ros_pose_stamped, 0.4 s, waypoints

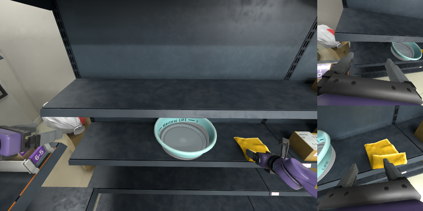R 563 -461 835, 80 -13 -59, -15 -99 1, 75. L 464 356 1077, 83 -22 -52, -26 -97 0, 94. Base. Head 0 34. Camera 138 0 1398, 82 0 -57, 0 -100 0
right_pose: {position: {x: 0.5632, y: -0.4609, z: 0.8352}, orientation: {x: 0.888, y: -0.067, z: 0.454, w: 0.038}}
right_gripper: {position: 0.0750}
left_pose: {position: {x: 0.4636, y: 0.3564, z: 1.0773}, orientation: {x: 0.863, y: -0.113, z: 0.488, w: 0.064}}
left_gripper: {position: 0.0940}
base: {forward: 0.0000, left: 0.0000, turn_left: 0.000}
head: {pan: 0.001, tilt: 0.602}

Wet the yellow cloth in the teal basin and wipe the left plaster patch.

right_pose: {position: {x: 0.6327, y: -0.5381, z: 0.8296}, orientation: {x: 0.941, y: -0.105, z: 0.320, w: 0.035}}
left_pose: {position: {x: 0.4639, y: 0.3565, z: 1.0771}, orientation: {x: 0.864, y: -0.113, z: 0.487, w: 0.064}}
